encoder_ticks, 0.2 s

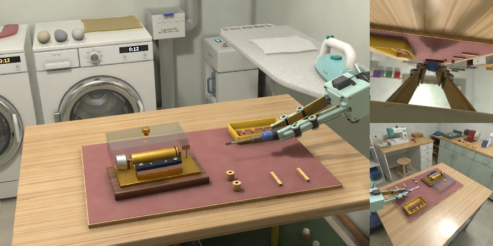R joints 97 53 128 80 70 1, 277 -555 78, 94 7 -34, -6 100 4, 30. Torso joints 145. Camera 755 580 652, -17 -90 -41, -98 20 -3
3150,2655,3505,2954,2841,2056,30,145

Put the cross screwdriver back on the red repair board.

3153,2676,3512,2971,2834,2014,0,145
